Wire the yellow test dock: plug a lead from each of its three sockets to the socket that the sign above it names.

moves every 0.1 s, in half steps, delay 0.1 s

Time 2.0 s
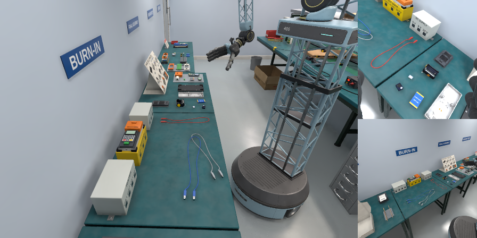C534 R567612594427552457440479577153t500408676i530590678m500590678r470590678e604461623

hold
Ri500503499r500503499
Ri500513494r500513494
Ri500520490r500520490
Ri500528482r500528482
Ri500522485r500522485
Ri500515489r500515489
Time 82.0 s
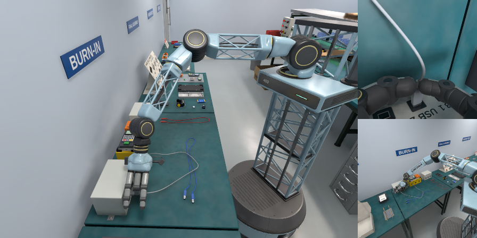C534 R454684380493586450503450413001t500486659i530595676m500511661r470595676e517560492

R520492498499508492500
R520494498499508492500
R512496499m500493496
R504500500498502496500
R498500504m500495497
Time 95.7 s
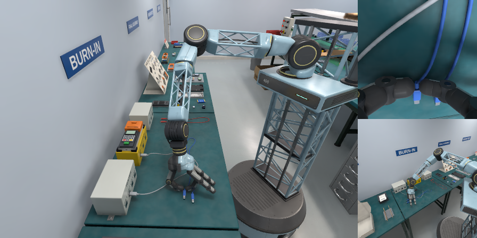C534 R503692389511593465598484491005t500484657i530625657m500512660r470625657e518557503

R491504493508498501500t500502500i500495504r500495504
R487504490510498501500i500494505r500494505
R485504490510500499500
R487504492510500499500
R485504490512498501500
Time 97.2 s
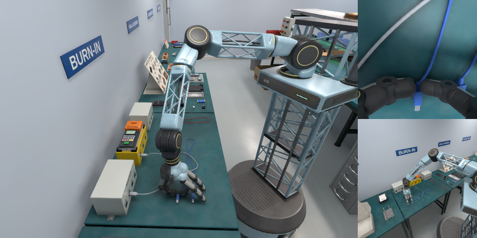C534 R495693384511598486599488491005t500486657i530610667m500514661r470610667e517555482

R485504492506500501500
R485502492504498500500
R489496495504498500500
R494488497
R498476500e501488508
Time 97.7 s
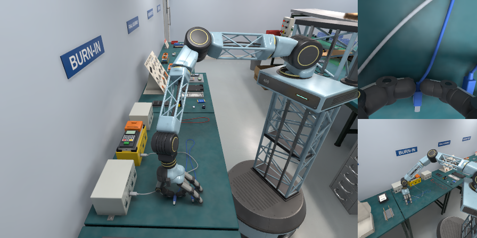C534 R492692382511599490599488491005t500485657i530610667m500513661r470610667e518556477

R500470500
R498478502
R500492500
hold
R500500500
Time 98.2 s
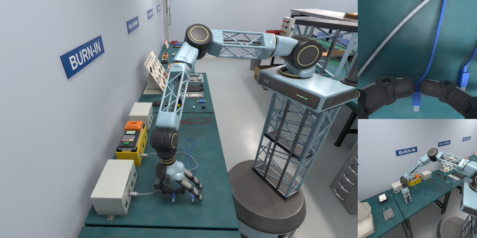C534 R491688382511599491599489491005t500485658i530610667m500513660r470610667e518554478

R502500502498502500500
R513506508490502501500
R525514513484504500500
R531518512486502500500
R530518503492502499500
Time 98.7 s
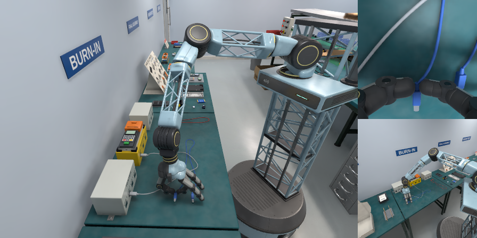C534 R494689383510598485599488490005t500485658i530610667m500512660r470610667e517553483

R520516498
R508512499
hold
hold
Rt500500499i500504498m500498499r500504498
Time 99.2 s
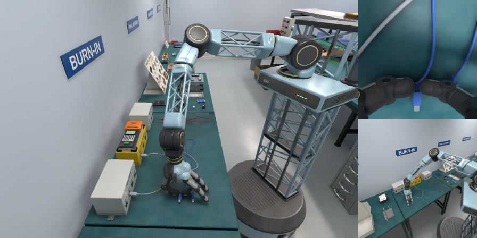C534 R498692383510598482599488490005t500485658i530610667m500513660r470610667e517554485

Rt500497500i500508495m500502499r500508495
Rt500496500i500510493m500505499r500510493
Rt500495501i500510492m500506500r500510492
Ri500508494r500508494
Rt500496501
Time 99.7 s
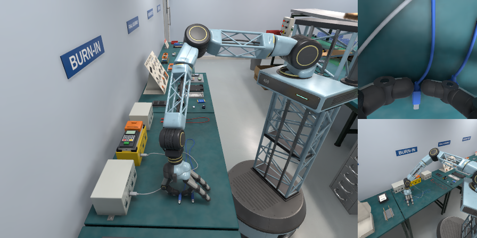C534 R498692383510598482599488490011t500482657i530620661m500516660r470620661e517554485

hold
Rt500497501m500499500
hold
hold
R500500504490500499500
R497500506480500498500t500498502
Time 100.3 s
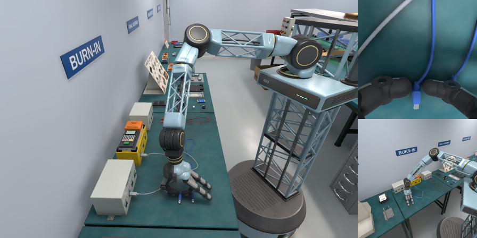C534 R498692383510598482599488490014t500480657i530625657m500517660r470625657e517554485

R497502510476500497500m500501500
R497502510476500497500
R499502506484500498500
hold
hold
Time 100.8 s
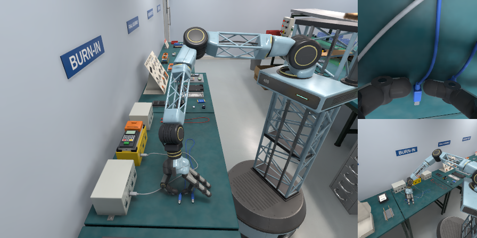C534 R498692385512593466599485492015t500480658i530625657m500518660r470625657e517560498

R500504498
R500504498t500500501m500498500
Rt500504500m500495500
R500504498t500504500
Rt500504500m500495500
